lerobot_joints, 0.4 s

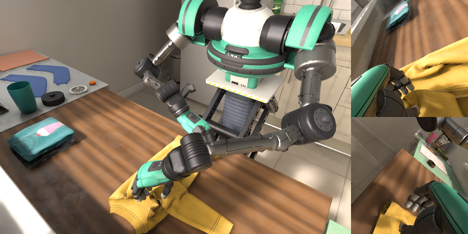R joints 43 33 -54 115 71 -62 -31, 377 51 41, 0 19 -98, 2 98 19, 30, tips 15 24 124, 21 70 125, 4 70 125, -12 70 121, -28 72 109. L joints 65 21 -49 67 75 -71 -43, 608 52 49, 0 -1 -100, -31 95 0, 30, tips 15 -25 124, 21 -69 125, 4 -70 125, -13 -70 122, -28 -72 109. Torso joints 218. Base. Camera 874 333 563, -64 -51 -58, -63 78 0
{"right_j1.pos": 43.1, "right_j2.pos": 33.1, "right_j3.pos": -54.4, "right_j4.pos": 114.6, "right_j5.pos": 71.0, "right_j6.pos": -62.0, "right_j7.pos": -30.8, "right_grip.pos": 32, "right_thumb_x.pos": 14.6, "right_thumb_y.pos": 24.4, "right_thumb_z.pos": 124.3, "right_index_x.pos": 21.1, "right_index_y.pos": 69.7, "right_index_z.pos": 125.2, "right_middle_x.pos": 4.2, "right_middle_y.pos": 69.6, "right_middle_z.pos": 125.1, "right_ring_x.pos": -12.4, "right_ring_y.pos": 70.1, "right_ring_z.pos": 121.4, "right_little_x.pos": -27.5, "right_little_y.pos": 72.3, "right_little_z.pos": 109.2, "left_j1.pos": 64.7, "left_j2.pos": 21.1, "left_j3.pos": -48.9, "left_j4.pos": 67.0, "left_j5.pos": 75.1, "left_j6.pos": -71.1, "left_j7.pos": -43.4, "left_grip.pos": 31, "left_thumb_x.pos": 14.7, "left_thumb_y.pos": -24.6, "left_thumb_z.pos": 124.4, "left_index_x.pos": 21.1, "left_index_y.pos": -69.3, "left_index_z.pos": 125.3, "left_middle_x.pos": 3.9, "left_middle_y.pos": -69.7, "left_middle_z.pos": 124.9, "left_ring_x.pos": -12.5, "left_ring_y.pos": -70.0, "left_ring_z.pos": 121.6, "left_little_x.pos": -27.9, "left_little_y.pos": -71.9, "left_little_z.pos": 109.3, "t1.pos": 217.6, "forward.pos": 0.0, "left.pos": 0.0, "turn_left.pos": 0.0}

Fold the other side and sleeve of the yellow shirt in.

{"right_j1.pos": 46.6, "right_j2.pos": 33.5, "right_j3.pos": -53.0, "right_j4.pos": 119.0, "right_j5.pos": 69.1, "right_j6.pos": -67.0, "right_j7.pos": -21.6, "right_grip.pos": 42, "right_thumb_x.pos": 14.6, "right_thumb_y.pos": 18.9, "right_thumb_z.pos": 124.3, "right_index_x.pos": 21.2, "right_index_y.pos": 74.7, "right_index_z.pos": 125.2, "right_middle_x.pos": 4.2, "right_middle_y.pos": 75.6, "right_middle_z.pos": 125.1, "right_ring_x.pos": -12.4, "right_ring_y.pos": 76.1, "right_ring_z.pos": 121.4, "right_little_x.pos": -27.6, "right_little_y.pos": 78.1, "right_little_z.pos": 109.2, "left_j1.pos": 66.7, "left_j2.pos": 22.5, "left_j3.pos": -47.7, "left_j4.pos": 70.3, "left_j5.pos": 75.6, "left_j6.pos": -74.5, "left_j7.pos": -40.6, "left_grip.pos": 42, "left_thumb_x.pos": 14.6, "left_thumb_y.pos": -18.1, "left_thumb_z.pos": 124.4, "left_index_x.pos": 21.1, "left_index_y.pos": -74.6, "left_index_z.pos": 125.3, "left_middle_x.pos": 3.8, "left_middle_y.pos": -75.0, "left_middle_z.pos": 124.9, "left_ring_x.pos": -12.6, "left_ring_y.pos": -75.3, "left_ring_z.pos": 121.6, "left_little_x.pos": -28.0, "left_little_y.pos": -78.2, "left_little_z.pos": 109.3, "t1.pos": 217.6, "forward.pos": 0.1, "left.pos": 0.1, "turn_left.pos": 0.0}
